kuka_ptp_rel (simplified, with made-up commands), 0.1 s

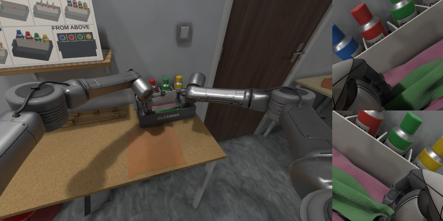R joints 66 59 -72 94 57 -56 59, 761 -283 49, -5 7 -100, 100 1 -5, 7, tips 17 42 134, 26 66 134, 6 62 134, -11 61 131. L joints 91 19 -87 54 -109 58 -115, 754 -91 51, -6 -7 -100, -100 -1 6, 16, tips 16 -34 134, 25 -67 135, 6 -67 135, -11 -67 131. Torso joints 605. Base. Head -15 38. Camera 140 -24 546, 76 -20 -62, -26 -97 0

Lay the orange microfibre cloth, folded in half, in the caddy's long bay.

R: GRIP(20.8)
R: SET_thumb({thumb_x -1.1, thumb_y -3.4, thumb_z -0.2})
R: SET_index({index_x -0.5, index_y 2.8, index_z 0.2})
R: SET_middle({middle_x 0.3, middle_y 3.4, middle_z -1.1})
R: SET_ring({ring_x 0.0, ring_y 3.2, ring_z 0.0})
L: GRIP(28.8)
L: SET_thumb({thumb_x 0.1, thumb_y 1.6, thumb_z -0.3})
L: SET_index({index_x 0.0, index_y -1.1, index_z -0.1})
L: SET_middle({middle_x 0.0, middle_y -1.0, middle_z 0.1})
L: SET_ring({ring_x 0.0, ring_y -1.1, ring_z 0.0})
